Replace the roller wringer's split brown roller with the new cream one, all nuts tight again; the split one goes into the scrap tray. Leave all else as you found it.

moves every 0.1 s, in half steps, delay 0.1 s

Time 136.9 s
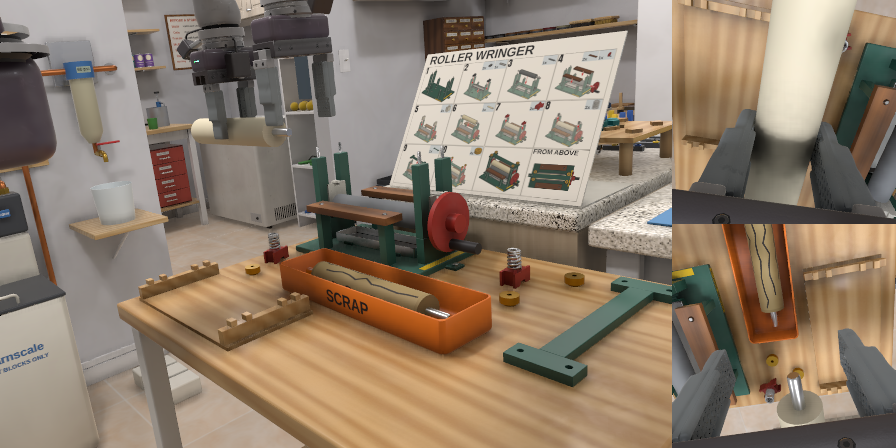C515 R493517445501600500425501434080e470415400 L463521478501600500575499566042e423421448

B549471499
B553468500
B555467500
B554468499
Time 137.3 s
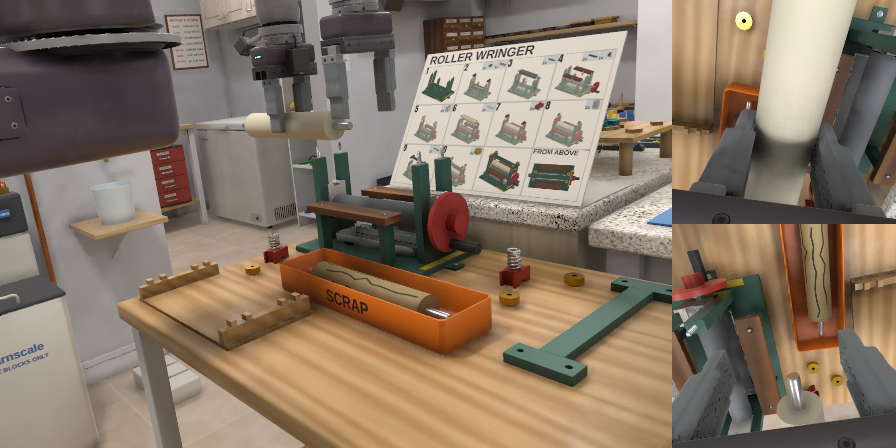C515 R521518456500600500425500434080e494415408 L491522489500600500575500566042e447421457

B551470499
B545474500
B536479500
B526484499
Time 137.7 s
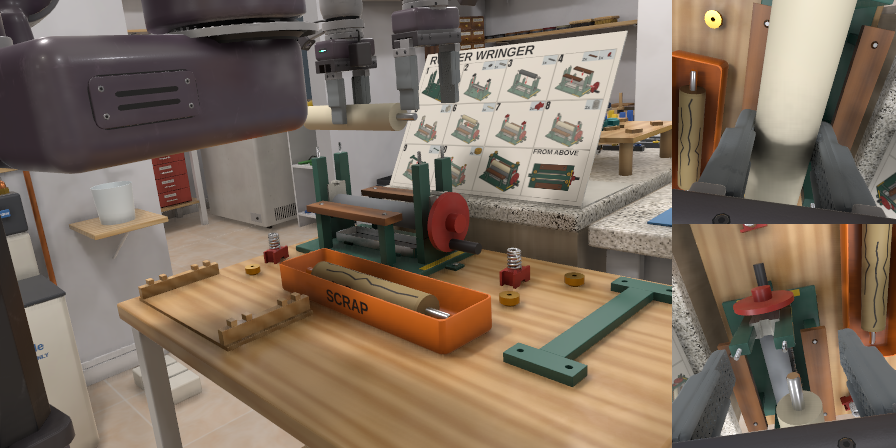C515 R541518463500600500425500434080e514415416 L511522496500600500575500566042e468420465

B515491500
hold
hold
hold
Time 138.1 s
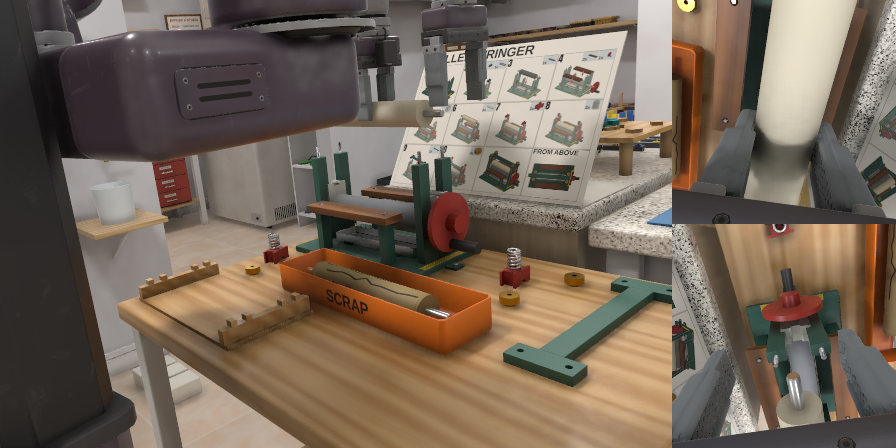C515 R546517465500600500425500434080e518415417 L516522498500600500575500566042e472420466

hold
hold
hold
hold
